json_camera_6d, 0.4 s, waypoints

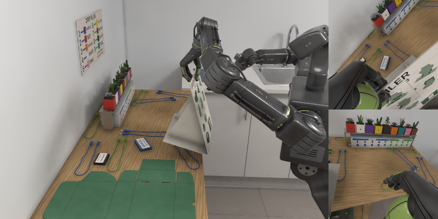R 277 -97 1580, -26 96 7, -78 -25 57, 96, tips 15 -12 123, 21 106 124, 4 106 125, -13 107 122, -28 104 102. L 127 -128 1292, 29 89 37, 90 -13 -41, 0, tips 16 -41 123, 22 -55 125, 5 -53 124, -13 -50 121, -27 -52 109. Base. Camera 764, -1 -91 -41
{"right": {"position": [0.277, -0.097, 1.580], "rotation": [-0.563, -0.090, -0.821, -0.785, -0.252, 0.566], "gripper": 0.096, "thumb": [0.015, -0.012, 0.123], "index": [0.021, 0.106, 0.124], "middle": [0.004, 0.106, 0.125], "ring": [-0.013, 0.107, 0.122], "little": [-0.028, 0.104, 0.102]}, "left": {"position": [0.127, -0.128, 1.292], "rotation": [0.314, -0.448, 0.837, 0.905, -0.127, -0.407], "gripper": 0.000, "thumb": [0.016, -0.041, 0.123], "index": [0.022, -0.055, 0.125], "middle": [0.005, -0.053, 0.124], "ring": [-0.013, -0.050, 0.121], "little": [-0.027, -0.052, 0.109]}, "base": [0.000, 0.000, 0.000]}

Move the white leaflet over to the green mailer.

{"right": {"position": [0.277, -0.097, 1.581], "rotation": [-0.563, -0.092, -0.821, -0.785, -0.251, 0.566], "gripper": 0.096, "thumb": [0.015, -0.012, 0.123], "index": [0.021, 0.106, 0.124], "middle": [0.004, 0.106, 0.125], "ring": [-0.013, 0.107, 0.122], "little": [-0.028, 0.104, 0.102]}, "left": {"position": [0.127, -0.129, 1.292], "rotation": [0.314, -0.446, 0.838, 0.905, -0.128, -0.407], "gripper": 0.000, "thumb": [0.016, -0.065, 0.112], "index": [0.020, -0.041, 0.118], "middle": [0.004, -0.047, 0.121], "ring": [-0.012, -0.048, 0.121], "little": [-0.027, -0.052, 0.109]}, "base": [-0.008, 0.019, -0.013]}
